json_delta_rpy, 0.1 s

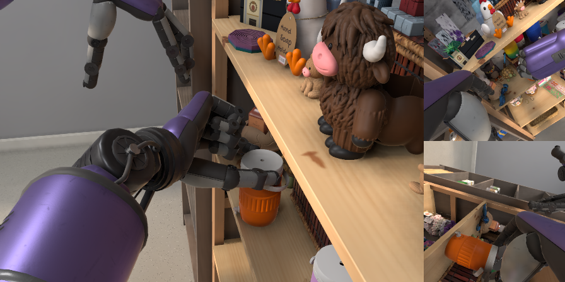R 770 -161 1078, 91 10 -41, -10 99 1, 46, tips 21 32 217, 25 128 219, 11 79 109, -18 75 98, -39 74 89. L 559 59 1180, 0 0 -100, -100 0 0, 168, tips 26 19 216, 37 -182 218, 7 -183 219, -22 -184 213, -49 -181 180. Camera 583 -772 1532, 14 83 -54, 99 -16 0

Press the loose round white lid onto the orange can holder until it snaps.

{"right": {"position": {"x": 0.9, "y": -0.3, "z": 4.4}, "grip": 0.18}}
